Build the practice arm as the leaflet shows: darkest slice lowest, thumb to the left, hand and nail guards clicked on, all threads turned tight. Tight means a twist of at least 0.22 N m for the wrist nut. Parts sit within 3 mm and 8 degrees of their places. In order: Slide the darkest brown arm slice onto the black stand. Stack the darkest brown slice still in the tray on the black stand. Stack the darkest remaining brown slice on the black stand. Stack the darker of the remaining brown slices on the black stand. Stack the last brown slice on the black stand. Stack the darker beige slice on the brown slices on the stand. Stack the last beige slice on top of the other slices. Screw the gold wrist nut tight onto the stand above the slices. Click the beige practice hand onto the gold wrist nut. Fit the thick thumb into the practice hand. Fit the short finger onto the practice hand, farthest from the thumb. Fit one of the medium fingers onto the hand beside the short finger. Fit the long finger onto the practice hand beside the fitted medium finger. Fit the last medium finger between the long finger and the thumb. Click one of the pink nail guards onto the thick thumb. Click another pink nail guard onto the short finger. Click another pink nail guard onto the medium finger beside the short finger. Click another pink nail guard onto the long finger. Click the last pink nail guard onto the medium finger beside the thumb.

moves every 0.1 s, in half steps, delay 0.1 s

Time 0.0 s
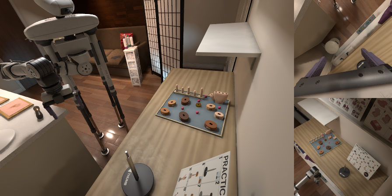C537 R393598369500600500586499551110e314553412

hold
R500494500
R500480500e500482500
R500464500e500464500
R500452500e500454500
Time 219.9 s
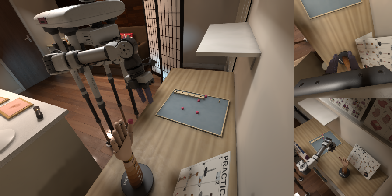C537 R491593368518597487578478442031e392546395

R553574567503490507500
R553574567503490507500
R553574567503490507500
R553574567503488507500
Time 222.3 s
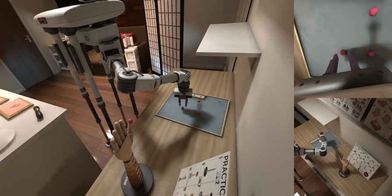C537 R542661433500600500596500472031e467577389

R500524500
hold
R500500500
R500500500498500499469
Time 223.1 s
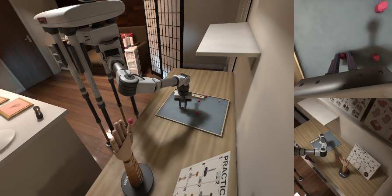C537 R541667433500600500596500472018e467580389

hold
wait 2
R496468495
R491436488
R481414470
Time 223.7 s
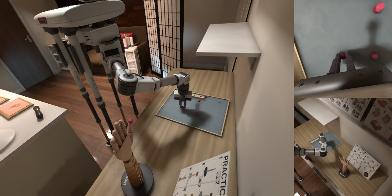C537 R541662432500600500596500472017e466579389

R471410455
R466410444
R462414440
R459416436
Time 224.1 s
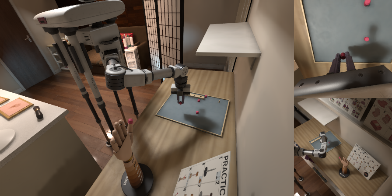C537 R535644423501600500596499472017e456567385

R458418433
R458422433
R457424432e431468498
R456424429
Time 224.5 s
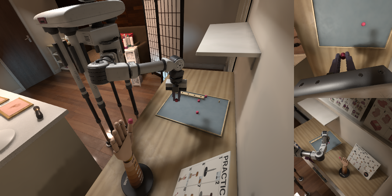C537 R526626409501600500596499472017e441558383

R456426429
R454426428
R454428428
R454428426
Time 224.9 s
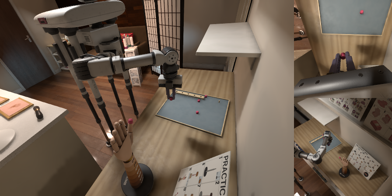C537 R517611394501600500596499472017e428551384

R454430426
R452432425
R453432423
R453434423
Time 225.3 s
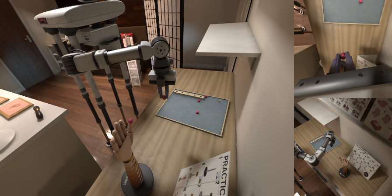C537 R507596378501600500596499472017e418546386

R451434422
R451436422
R450438421
R450440421
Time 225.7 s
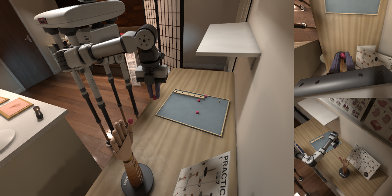C537 R496582361501600501596499472017e412542389

R449444418
R448446415
R448448415
R446452414
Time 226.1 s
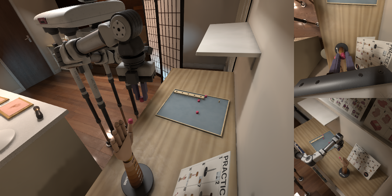C537 R486570344501600501596500472017e412538390

R446458412
R445468409
R443482408
R446510412497502501500
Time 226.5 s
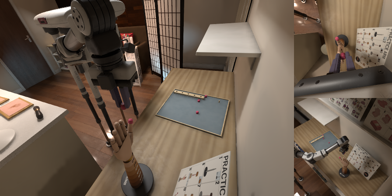C537 R474562325501600501596499472017e418536390

R452540420
R469562447
R486564473
R495542490
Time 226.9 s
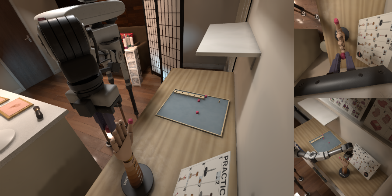C537 R465570312501600500596499471017e425539388

R499516497
hold
hold
R502510501
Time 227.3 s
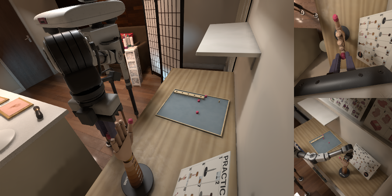C537 R465574311500600500596499471017e423542387

R502516501
R502520501
R500518500
R500520500
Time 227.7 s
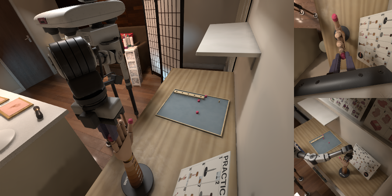C537 R465577311500600500596500471017e421543387

R500520500
R502514501
hold
R500504500
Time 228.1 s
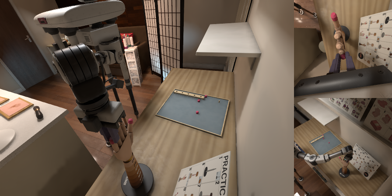C537 R465580311500600499596499471017e420545386

hold
R500506500
R500508500
R500514500
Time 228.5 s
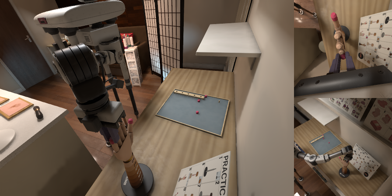C537 R465580311501600499596499471017e419545386

R500518500
R502522501
hold
hold
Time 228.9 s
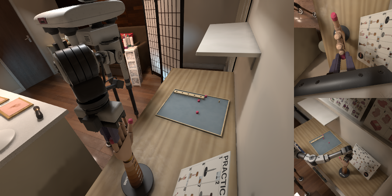C537 R465580312501600499596499471017e419545386

hold
R500512500
R502504501504500500510
hold
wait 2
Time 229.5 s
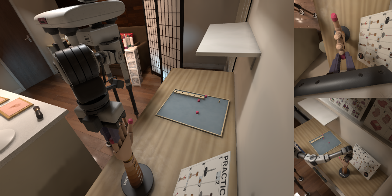C537 R465580312500600500596500471017e420545386

R500502500
hold
hold
hold
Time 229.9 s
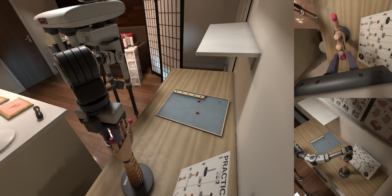C537 R465581312500600500596500471027e420545386

hold
R500468500
R502434504500500500504
R514412515
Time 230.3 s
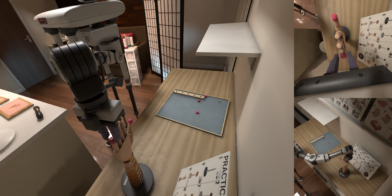C537 R465576312500600501596500471027e421544386

R526416530
R548450552
R563494570
R568530578
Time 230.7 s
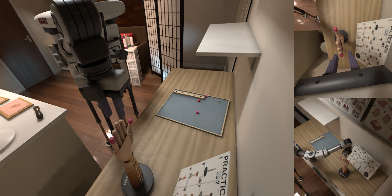C537 R473563320500600500596500471031e425536389

R567548575
R565558571
R563562570
R564566569
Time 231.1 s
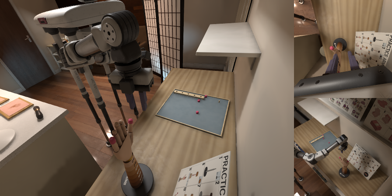C537 R486573335500600500596500471031e418539388

R562568568500498500500
R560570567
R559568565
R560570564
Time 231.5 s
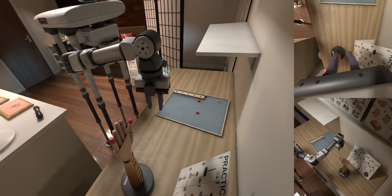C537 R499587349500600500596500472031e418545387

R558572563
R560572564
R557570564
R557570564
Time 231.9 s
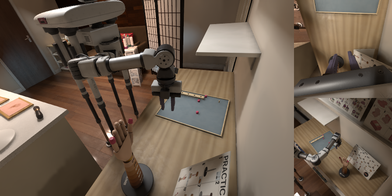C537 R512602363500600500596500472031e423551384

R558572563
R558572563
R558572563
R557572564
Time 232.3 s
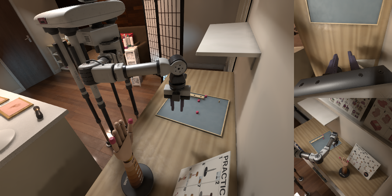C537 R524617376500600500596500472031e432557383

R558572563
R558570563
R558570563
R559570565
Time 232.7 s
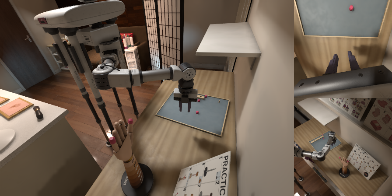C537 R536632390499600500596500472031e445564383

R559568565
R560566567
R560564567
R564560569
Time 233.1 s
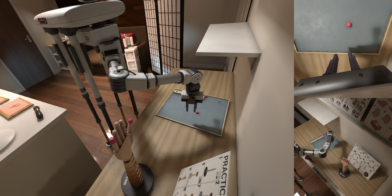C537 R549646404499600500596501472031e459571386

R562556568
R556542562
R545530550
R526514530
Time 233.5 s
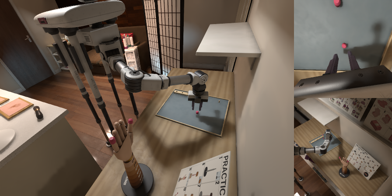C537 R561657417499600500596501472031e475578392

R510504511
hold
hold
R500518500502498501500
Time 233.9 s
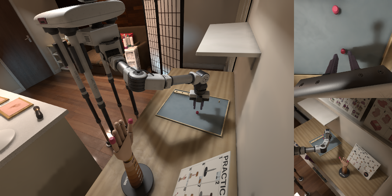C537 R563658419500600500596500472031e478579395

R502536501
R502544501
R500536500501500498500
R498522499
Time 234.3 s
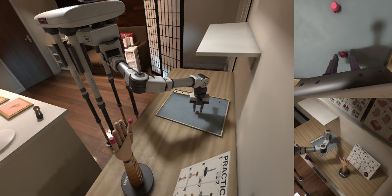C537 R563665420499600500596501473031e479582396

hold
hold
R500500500500500500469
hold
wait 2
